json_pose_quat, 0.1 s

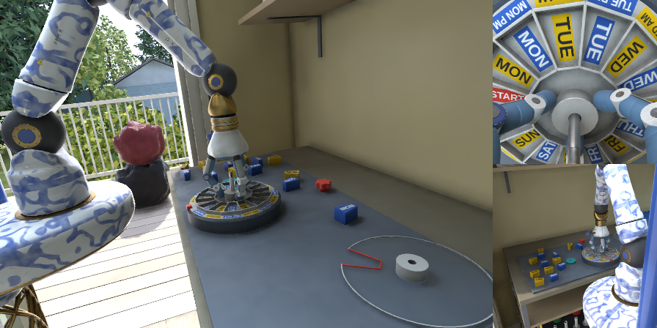R 393 -233 63, 0 0 -100, 77 -63 0, 40, tips 0 -28 147, 24 14 146, -24 14 146. Base. Camera 44 -768 318, 57 77 -29, 78 -62 -10
{"arm": {"position": [0.393, -0.233, 0.063], "rotation": [0.001, -0.904, -0.428, 0.000], "gripper": 0.040, "thumb": [0.000, -0.028, 0.147], "index": [0.024, 0.014, 0.146], "middle": [-0.024, 0.014, 0.146]}, "base": [0.000, 0.000, 0.000]}

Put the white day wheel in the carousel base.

{"arm": {"gripper": 0.045, "thumb": [0.000, -0.031, 0.147], "index": [0.027, 0.016, 0.146], "middle": [-0.026, 0.015, 0.146]}}
